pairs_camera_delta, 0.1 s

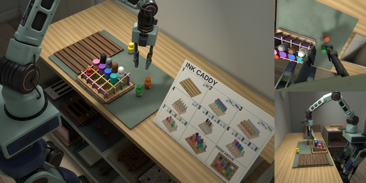R 21 -122 1460, -6 70 72, 98 19 -10, 34. Base. Camera 1910, 5 -70 -71

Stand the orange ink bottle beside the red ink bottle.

position x=+26 y=+25 z=+21 rotation rx=+0.4 ry=-3.2 rz=-3.9 grip=+3
